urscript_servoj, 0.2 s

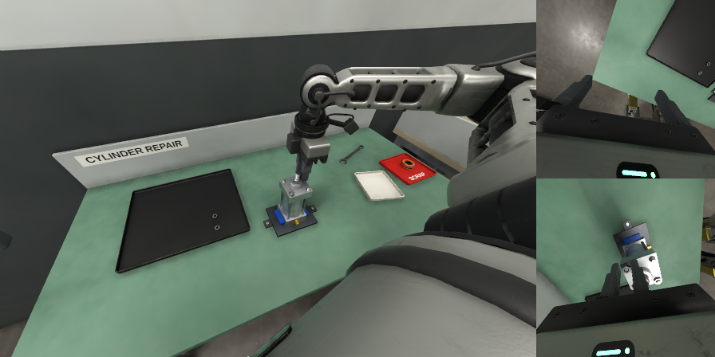R joints 107 76 -106 125 -87 88 -22, 347 -304 159, 0 0 -100, -94 34 0, 20. L joints -32 133 36 112 123 -75 42, 395 257 253, 0 0 -100, 0 -100 0, 110. Torso joints 451. Base. Head -33 45. Camera 108 -44 477, 59 -39 -71, -54 -84 0
servoj([1.8650, 1.3221, -1.8500, 2.1762, -1.5105, 1.5336, -0.3826]) # right
rq_move(209) # right
servoj([-0.5518, 2.3214, 0.6340, 1.9469, 2.1410, -1.3044, 0.7319]) # left
rq_move(0) # left
set_torso([0.451])
set_base([0.000, 0.000, 0.0000])
set_head([-0.5753, 0.7838])

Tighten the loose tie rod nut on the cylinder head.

servoj([1.8357, 1.3195, -1.8186, 2.1668, -1.5127, 1.5391, -0.8670]) # right
rq_move(192) # right
set_head([-0.5735, 0.7837])
